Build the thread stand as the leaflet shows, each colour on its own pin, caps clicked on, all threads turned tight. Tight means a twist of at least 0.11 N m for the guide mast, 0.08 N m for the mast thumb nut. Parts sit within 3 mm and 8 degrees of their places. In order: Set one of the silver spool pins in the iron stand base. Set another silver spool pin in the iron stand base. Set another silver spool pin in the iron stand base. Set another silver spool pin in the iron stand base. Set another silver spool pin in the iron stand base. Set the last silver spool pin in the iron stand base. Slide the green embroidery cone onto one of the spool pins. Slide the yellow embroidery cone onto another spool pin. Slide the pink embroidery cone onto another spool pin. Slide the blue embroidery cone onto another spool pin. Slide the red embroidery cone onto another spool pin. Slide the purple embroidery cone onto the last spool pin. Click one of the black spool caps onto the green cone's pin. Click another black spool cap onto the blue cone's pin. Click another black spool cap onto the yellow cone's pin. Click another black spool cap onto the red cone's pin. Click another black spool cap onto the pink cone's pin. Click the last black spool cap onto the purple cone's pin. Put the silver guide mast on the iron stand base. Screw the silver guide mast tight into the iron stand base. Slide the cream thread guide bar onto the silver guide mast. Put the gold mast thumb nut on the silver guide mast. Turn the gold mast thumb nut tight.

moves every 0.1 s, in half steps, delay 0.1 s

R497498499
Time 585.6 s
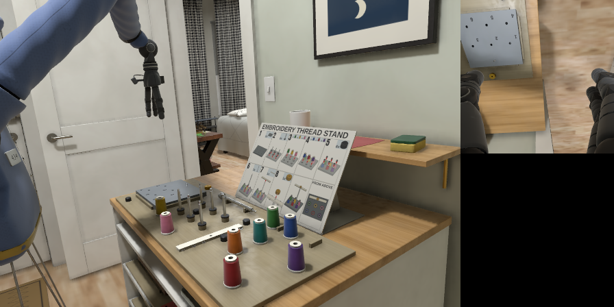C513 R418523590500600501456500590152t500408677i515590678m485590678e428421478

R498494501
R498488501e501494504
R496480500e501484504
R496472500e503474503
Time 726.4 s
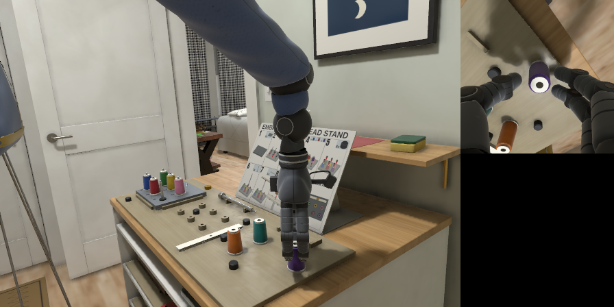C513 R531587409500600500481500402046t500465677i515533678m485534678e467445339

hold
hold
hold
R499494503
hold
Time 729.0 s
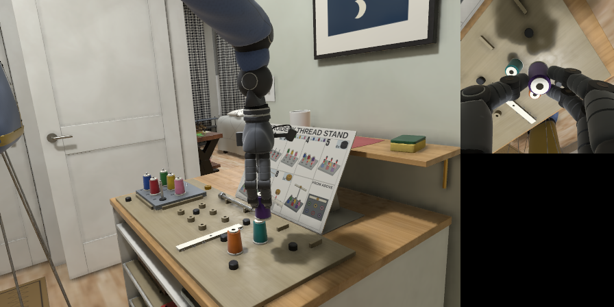C513 R514563428501600500481500402024t500477676i515524678m485524678e467435339

R425476581t500511496i500491497m500490497
R423480582
R423484584t500510497i500492498m500491497e528492555
R425484583t500508497i500493498m500492497
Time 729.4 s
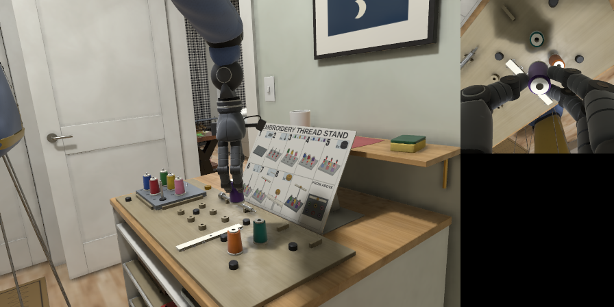C513 R498558445501600500481500402024t500477676i515523678m485523678e472433348

R425486583t500509497m500491497
R423490582t500508497i500494498m500493498
R425490581t500506498i500495499m500494499e526496578
R425490583t500507498e526492582
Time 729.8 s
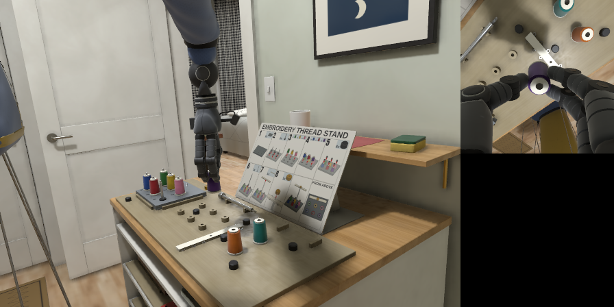C513 R483556462501600500481500402024t500477676i515523678m485523678e478432362

R423492584m500494498
R423492582
R425496581498500501500t500506498i500495498
R425496581e519502598
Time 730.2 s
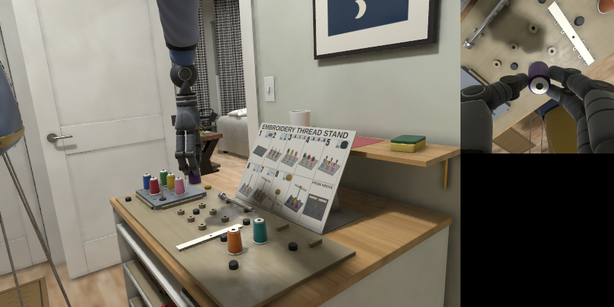C513 R468555480501600500481500402025t500476676i515524678m485524678e484430381

R423496584t500507498e514500602
R425496583e510502601
R425496583e507506600
R425496581e503508600
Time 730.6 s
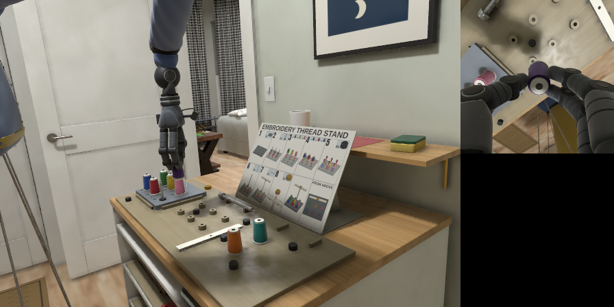C513 R452555497500600499481499402025t500476676i515523678m485523678e487430404

R423498582e495486612
R425502581e486468617
R428504580t500508497e485482609
R441514564t500509497i500494498m500493498e486512585
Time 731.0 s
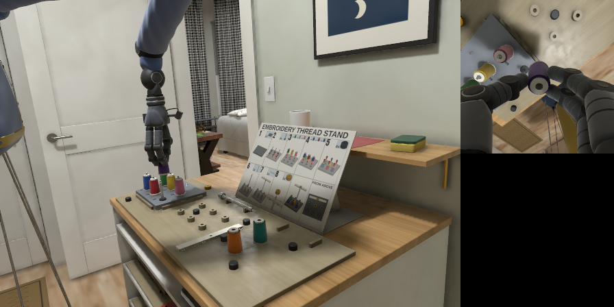C513 R437555514500600499481500402025t500476676i515523678m485523678e486427429

R462528539t500510497m500492498e493528552
R481528518i500493498
R493514505t500509497i500494498
Rt500507498i500495499m500494498
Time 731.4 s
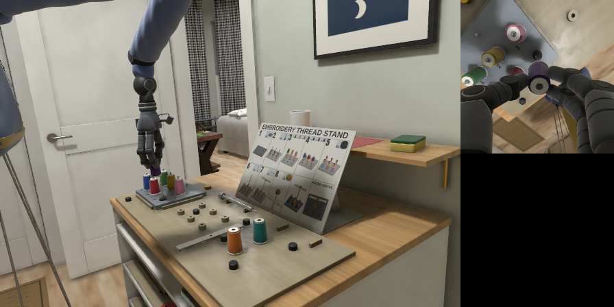C513 R428560524500600499481499402024t500477676i515523678m485524678e483430443

hold
hold
Rt500506498i500495499
hold
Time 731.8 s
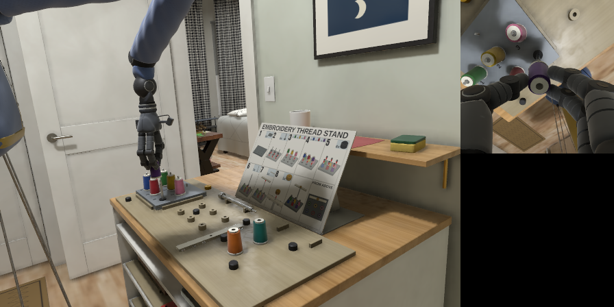C513 R428561523500600500481500402025t500477676i515524678m485524678e484430443

Ri500496499
R498500501
hold
hold
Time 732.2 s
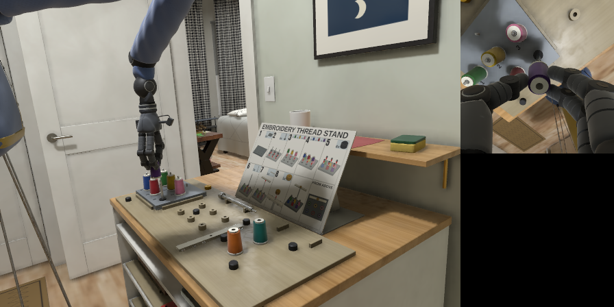C513 R428561524500600500481500402025t500476676i515524678m485524678e484430443

hold
R500498500
R504500500
R506500500
R508502499
R508502499
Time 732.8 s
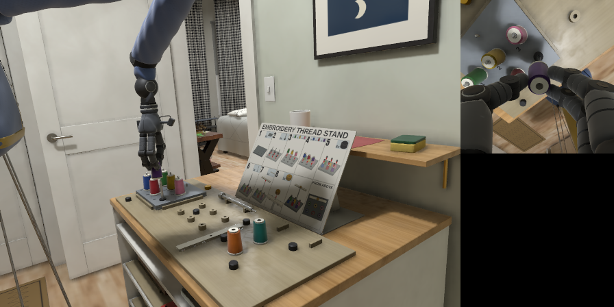C513 R429561524500600500481500402025t500476676i515524678m485524678e484431443

R508502499
R506502498
R502506499
R498510501
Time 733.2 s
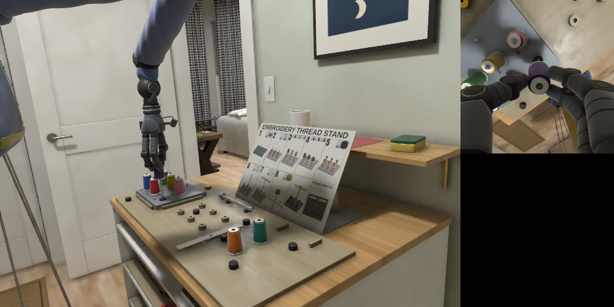C513 R432562523500600500481500402025t500476676i515524678m485524678e484431441

R496510501
R496508501
R498508501
R498510501
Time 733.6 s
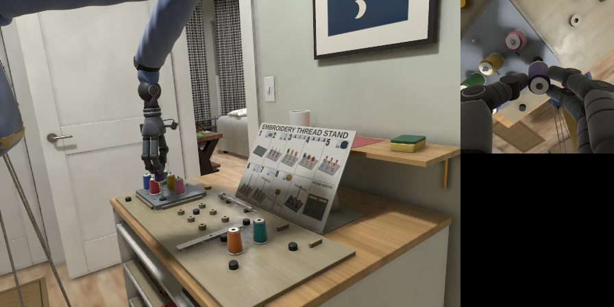C513 R432565523500600500481500402025t500476676i515524678m485524678e484433441

R498510501
R496510501
R496508501
hold
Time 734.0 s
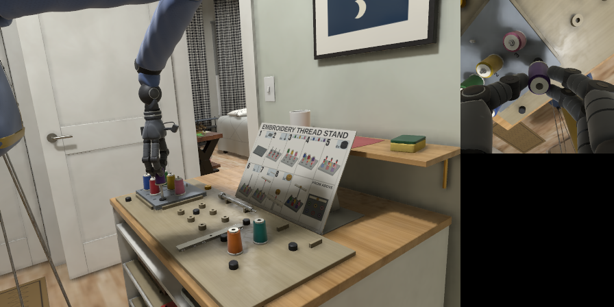C513 R432567523500600500481500402025t500476676i515524678m485524678e484435442

hold
hold
R498510501
R498524501
R497536499
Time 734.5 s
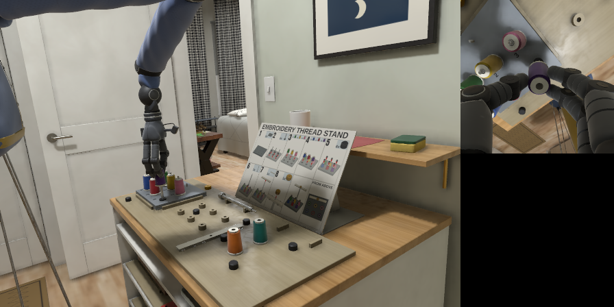C513 R432569523500600500481500402025t500476676i515524678m485524678e484436442

R496540500
R496540501
R498532501e502524506
R496524500e503516503
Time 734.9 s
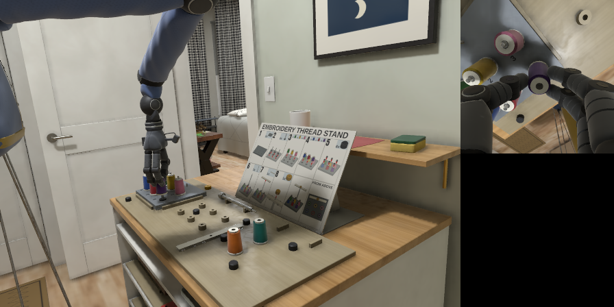C513 R432577523500600500481500402025t500476676i515524678m485524678e485443443

R496516501
R499508503
hold
Ri500495498
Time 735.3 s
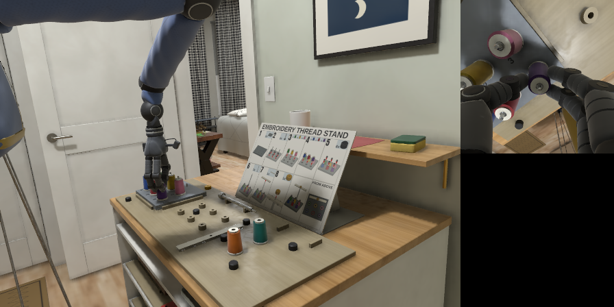C513 R432581523500600500481500402025t500476676i515524678m485524678e484445444

Rt500507497
Rt500505499i500496499m500495499
Rt500502500i500499500m500498500
Rt500499500i500501500m500501500
Rt500498500i500502500m500502500
Rt500497500i500504500m500504500
Rt500496500i500505500m500504500
Rt500491500i500508500m500509500
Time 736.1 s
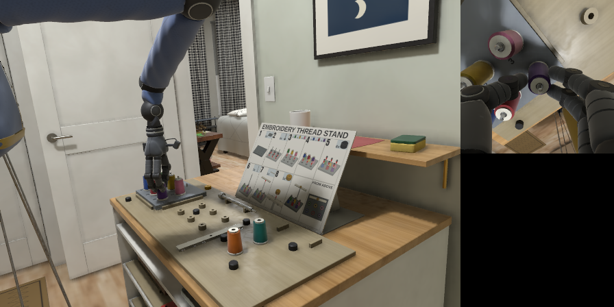C513 R432581523500600500481500402029t500474677i515526678m485526678e485445444

Rm500506500
hold
hold
R496494501
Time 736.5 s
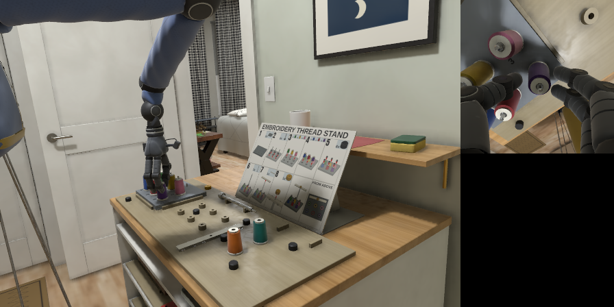C513 R432581523500600500481500402045t500466677i515533678m485533678e485445444

R496474501
R496450501
R497438499
R497444499
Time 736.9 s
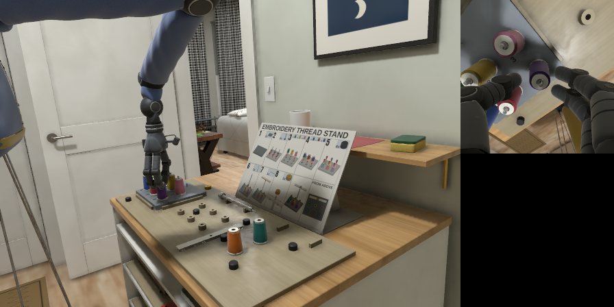C513 R432576523500600500481500402046t500465677i515534678m485533678e485442443

R498464501
hold
hold
hold
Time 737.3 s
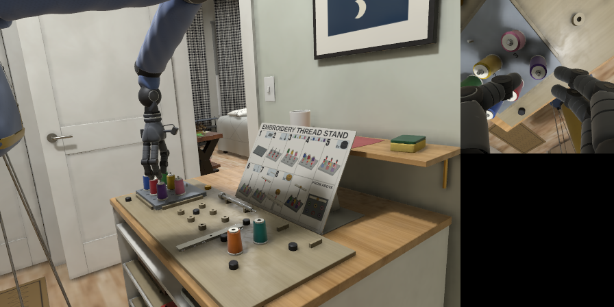C513 R432569523500600500481500402046t500465677i515534678m485533678e485437442

Rm500501500
Rt500492503i500508502m500509502
Rt500476505i500522504m500523504
Rt500455503i500542503m500542503
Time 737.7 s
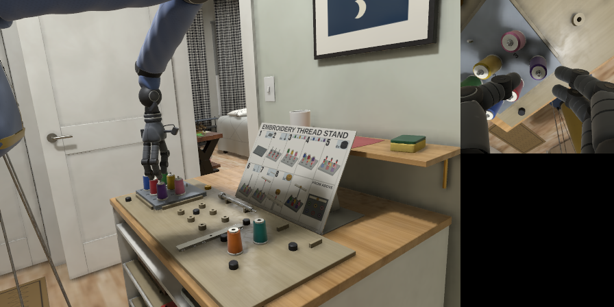C513 R432569523500600500481500402053t500462678i515537679m485537679e485437442

Rt500455499i500544499m500544499
Rt500466496i500532497
Rt500483496i500520496m500520496
Rt500492497m500510497
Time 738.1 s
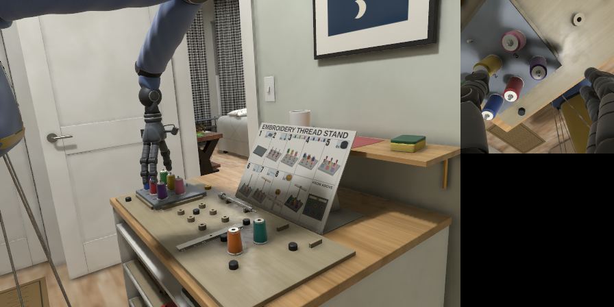C513 R432569523500600500481500402148t500413679i515583680m485583680e485437442

hold
R496496501t500503499i500497499m500497499
R493496503t500511500i500489500m500489500
R489498504t500511500m500488500
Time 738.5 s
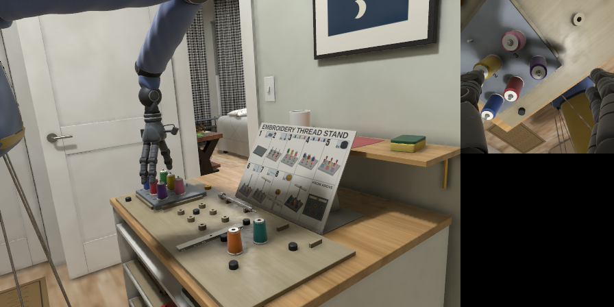C513 R432569523500600500481500402152t500411677i515587679m485587678e485437442

R488498507500498500500t500510499i500490499m500489499
R484498508t500508499i500490499m500489499
R481498507500496500500t500506500i500490500m500489500
R478500509t500506500i500489500m500487500
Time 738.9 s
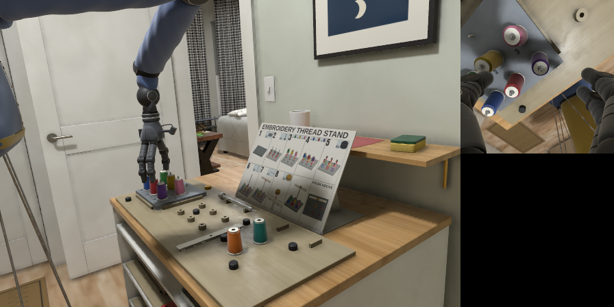C513 R429569524500600500482500402126t500424677i515573678m485572678e484437444

R477498511500496500500t500506500i500488500m500487500
R475498512500496500500t500507500i500489500m500488500e497498519
R472500511500496500500t500508500i500488500m500488500
R470502512499494498500t500508500i500488500m500487500
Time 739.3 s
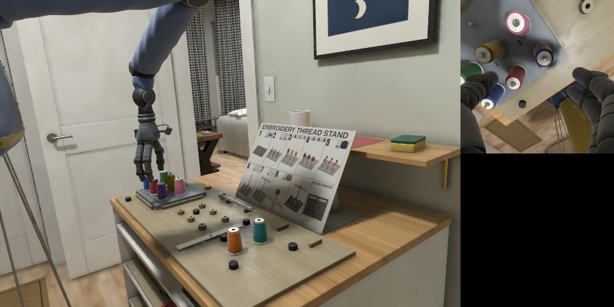C513 R425569526500600500485500401105t500431677i515560678m485557678e483437448

R468504512500494500500t500509500i500488500m500488496
R469500514500494500500t500509499i500488494m500488490
R469500514500494500500t500510500i500488489m500487483
R467502515500492500500t500510500i500487483m500488486
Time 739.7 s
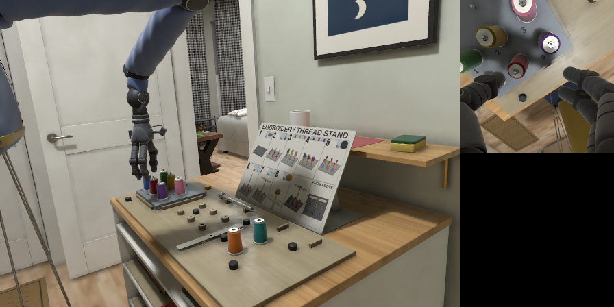C513 R419570529500600500489500401078t500442677i515545675m485541672e482438454

R469504514500492500500t500510498i500489487m500489491
R469504514500494500500t500512491i500490492m500497497
R469504514500494500500t500512486i500497497m500495499
R468506512500492500500t500512484i500496499
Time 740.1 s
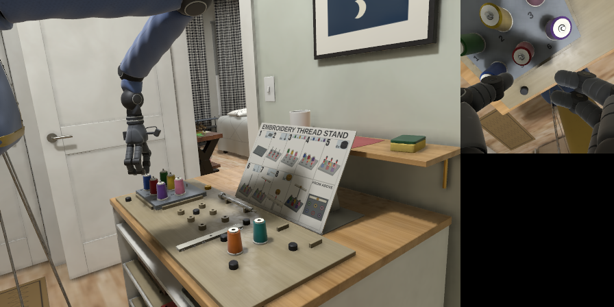C513 R413571532500600500494500400052t500456672i515531660m485530660e479439460

R468508512500492500500t500511489m500497500
R470508512500494500500t500508495
R471510514500494500500t500501503m500499500
R469510514500492500500t500500503i500495498m500495498
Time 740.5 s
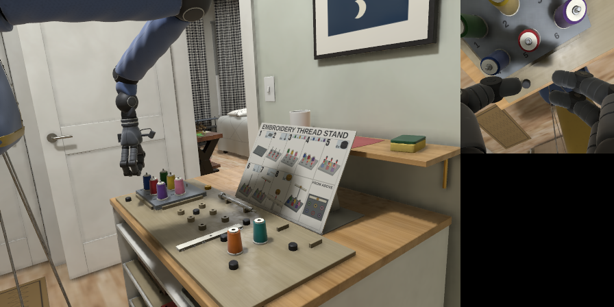C513 R407573534500600500499500400037t500469658i515528660m485527660e477442466

R470512512500492500500t500499499i500499500m500500501
R472514511502492499500t500504498m500501501e489510528
R473516513502494499500t500503498
R475516512500494500500
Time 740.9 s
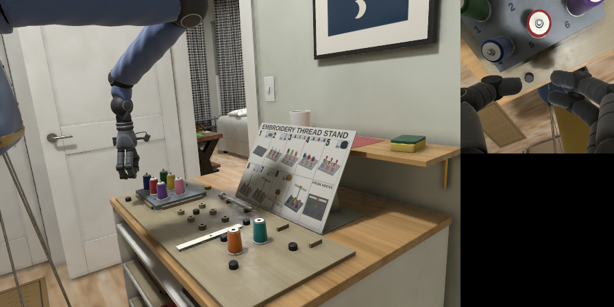C513 R401576537500600500505500400035t500469659i515527659m485527660e475444472

R477518511500494500500
R478522509500492500500
R480524508500492500500
R480526508500494500500
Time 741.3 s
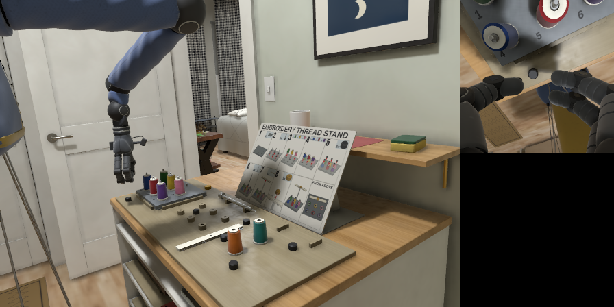C513 R397580539500600500510500401034t500470659i515527660m485527660e472447478

R483526507500496500500
R487524505500494500500
R491524504
R493524503502496499500
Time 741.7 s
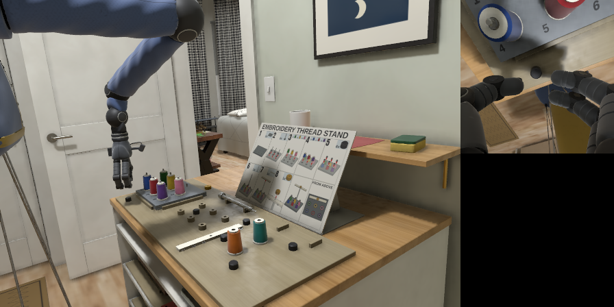C513 R394586540500600500514500401034t500470659i515527660m485527660e470452481

R494520502502496499500
R496518501
R496516501500498500500
R496514500
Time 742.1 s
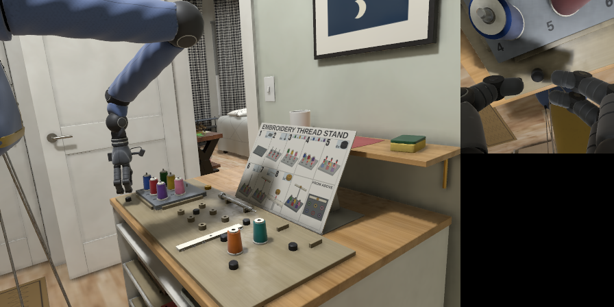C513 R394591540500600500516500401034t500470659i515527660m485527660e470456482

R496510501
R498506501
R498502501
R498500501
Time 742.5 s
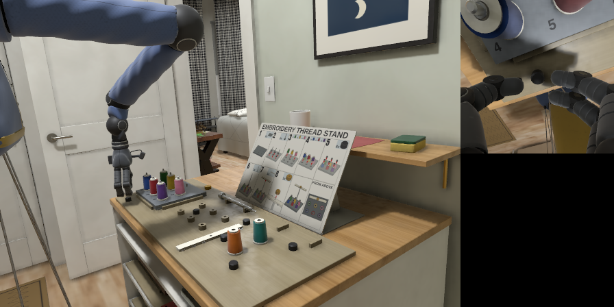C513 R393593540500600500517500401034t500470659i515527660m485527660e469458482

hold
hold
R497512503499498498500
R497524503
R499528503
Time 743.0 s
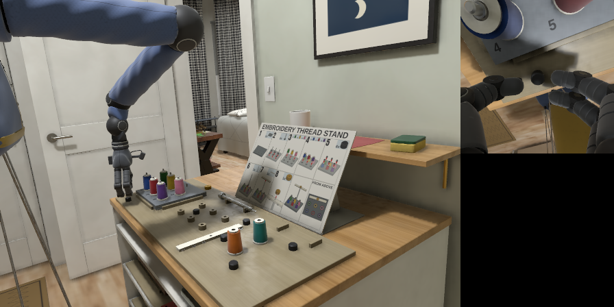C513 R393594540500600500517500401034t500470659i515527660m485527660e469459482

R500522500
R497512499
hold
hold
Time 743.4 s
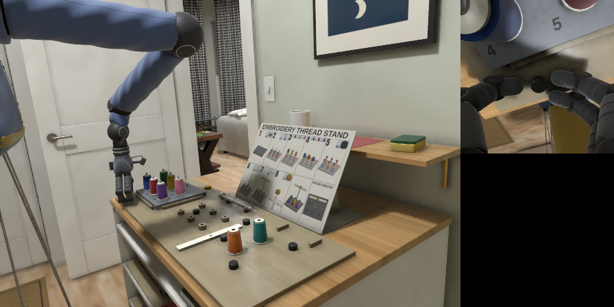C513 R393599540500600500518500402034t500470659i515527660m485527660e468462483

Rt500505500i500496501m500495500
hold
Rt500505500i500495501m500495500
Rt500504500i500495500m500495500
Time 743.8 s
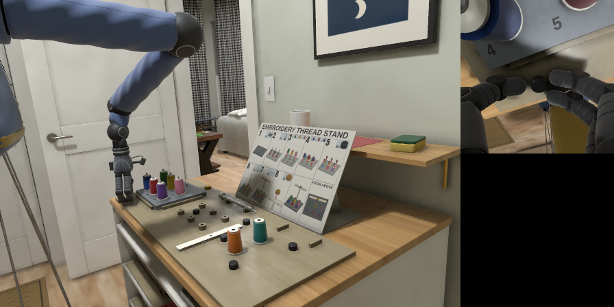C513 R393599541500600500518500402027t500474659i515524660m485523660e468462483

Ri500494500m500495500
Rt500503500i500494500m500495500
Rt500503500i500494500m500495500
Rt500504500i500494500m500495500
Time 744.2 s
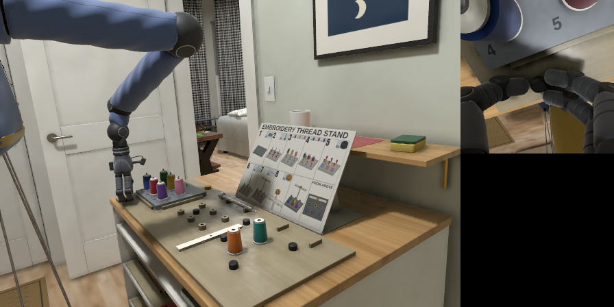C513 R393599541500600500518500402017t500478659i515518661m485518660e468462483

Rt500504500i500494500m500495500
Rt500504500i500494500m500495500
Rt500501499i500499499m500499499
Rt500503497i500497497m500497498
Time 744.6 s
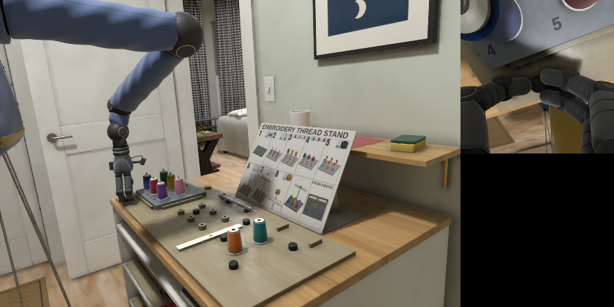C513 R393599540500600500518500402010t500481660i515513661m485514661e468462483

Rt500505495i500496496m500496496
Rt500506496i500495497m500495497
R498496501t500507497i500494498m500494498
R498482501m500494498
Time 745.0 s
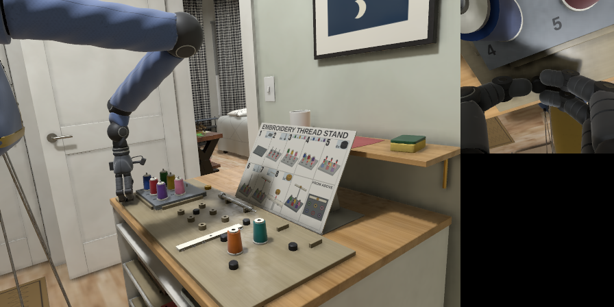C513 R393599541500600500518500402009t500481658i515512660m485514660e468462483

R499462503500502500500i500495498e507470495
R501436504500508500500m500494497e510450492
R506418509500514500500
R519408521500518500500
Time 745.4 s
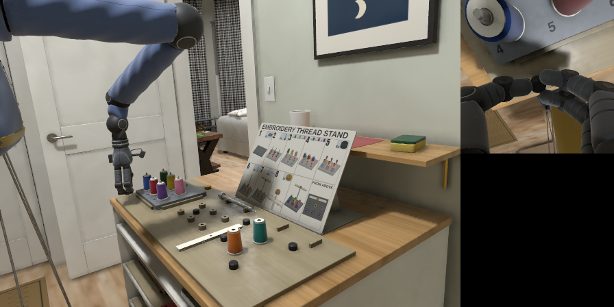C513 R394589541500600500514500401009t500482658i515512660m485514660e469457482

R529410529498520501500
R545420543498520501500
R557436553497522499500
R567454562500522500500
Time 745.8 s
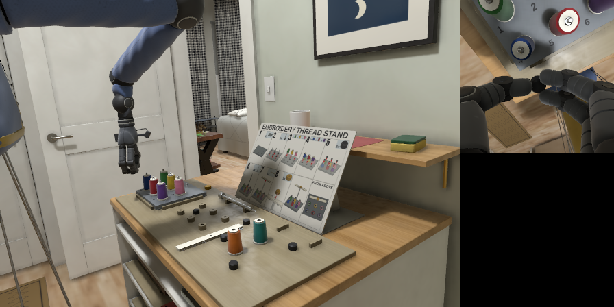C513 R402572548500600500500500400009t500482658i515512660m485514660e471444479

R569470565500520500500e499478498
R571486565500518500500
R564500559499516498500
R543520539501512497500
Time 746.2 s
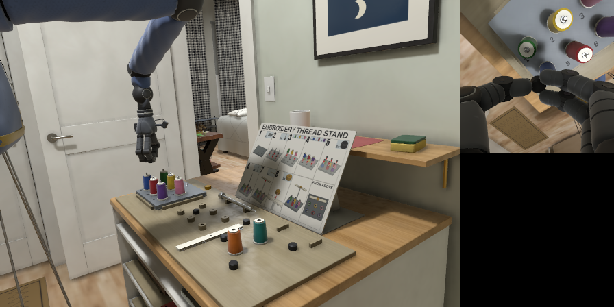C513 R417567561499600499485499401009t500482658i515512660m485514660e471439478

R518532519501506497500
R501524504
R497508499502502499500
hold
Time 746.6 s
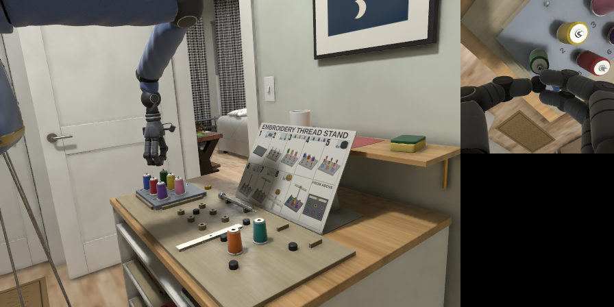C513 R421572564500600499481499402009t500482658i515512660m485514660e471442480

hold
hold
R501502502
R506502500497500499500
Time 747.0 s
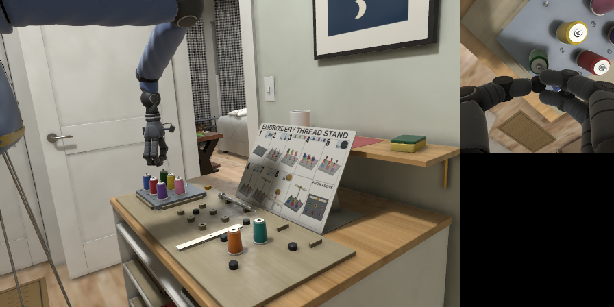C513 R421572564500600500480500402009t500482658i515512660m485514660e471443479

R508502499496500500500
R508502499t500505498i500495497m500493496
R507504497496500501500
R507502497496500501500
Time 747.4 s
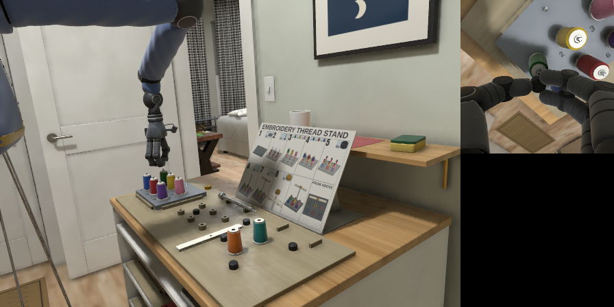C513 R423573564500600498481498402009t500482658i515512660m485514660e471443480

R507502497496500500500
R506504498
R502508499
R498510501
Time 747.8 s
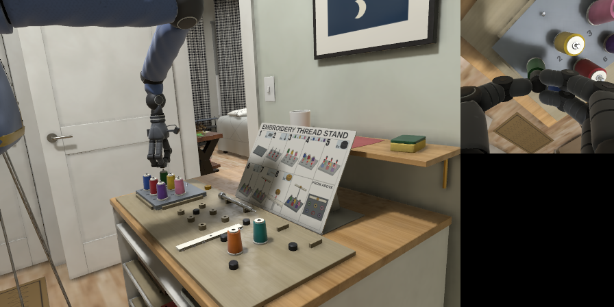C513 R425574563500600496481496402009t500482658i515512660m485514660e471443480

R496510501
R496510501
R498510501
R498508501
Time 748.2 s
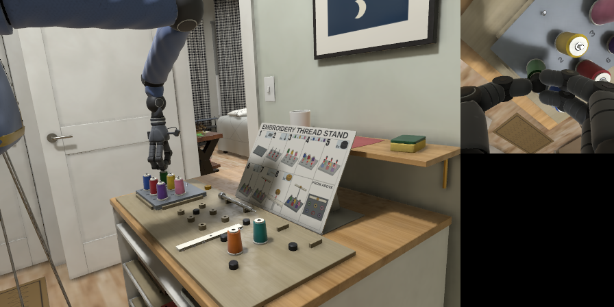C513 R425577563500600495481495402009t500482658i515512660m485514660e470445481

hold
R498498501
hold
hold
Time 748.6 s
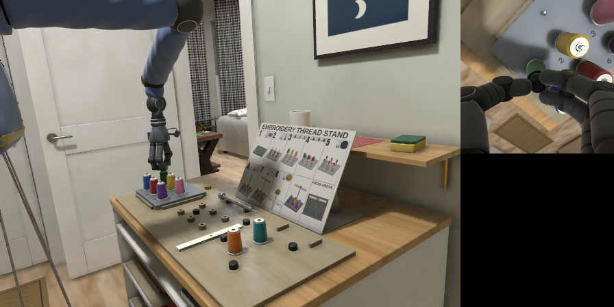C513 R425577563500600496481496402009t500482658i515512660m485514660e470446481

hold
hold
hold
R496502501t500507497i500494497m500492495
R496504501t500512495i500490495m500488493
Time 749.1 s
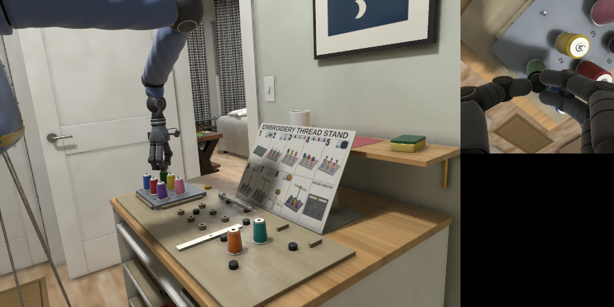C513 R425577563500600496481496402009t500482658i515512660m485514660e471446480

R496508501t500513493i500489494m500487492
R496512500t500514493i500488494m500486492
R497516499
R497518499
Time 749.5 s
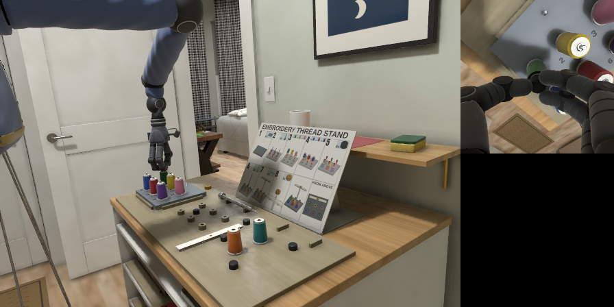C513 R425578563500600496481496402008t500482658i515511659m485514660e470446481

Rt500515492m500487494
hold
hold
R496508500t500507496i500494497m500493497
R496502500t500499500i500499500m500499500
